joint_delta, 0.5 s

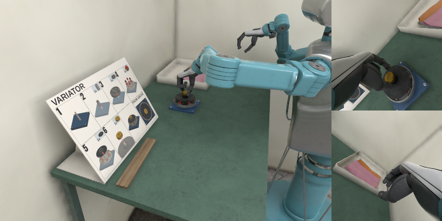R joints 70 31 -26 135 35 -110 41, 533 -170 204, 34 5 -94, 93 15 35, 24, tips 15 27 124, 21 66 125, 4 66 125. L joints 122 55 -109 113 60 -71 78, 589 270 78, 0 0 -100, -97 -23 -1, 10, tips 3 -29 124, 28 -62 126, 7 -45 69. Torso joints 169. Base. Camera -22 1084 565, 58 -64 -50, -74 -67 0

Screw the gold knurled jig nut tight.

Rt500500500m500499500 L500500500500500501499501t495502500i504497500m500500499 B500500500
